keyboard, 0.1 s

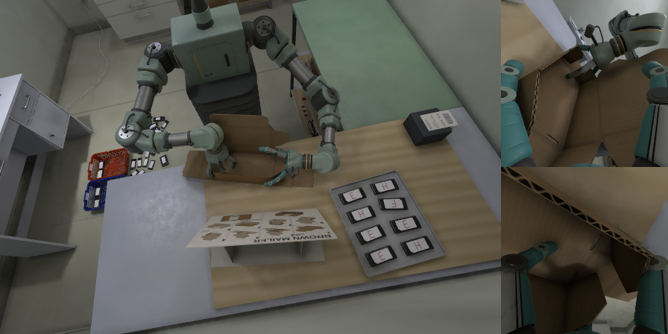R -251 914 450, -8 100 1, -99 -8 15, 107, tips 0 -54 147, 53 34 148, -56 35 148. L -52 849 424, -98 11 14, -10 -99 1, 142, tips 0 93 139, 84 -47 138, -83 -48 138. Base. Camera 1785, -12 90 42, 99 13 0

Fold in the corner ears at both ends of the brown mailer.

R> d1 L> index -1 0 0
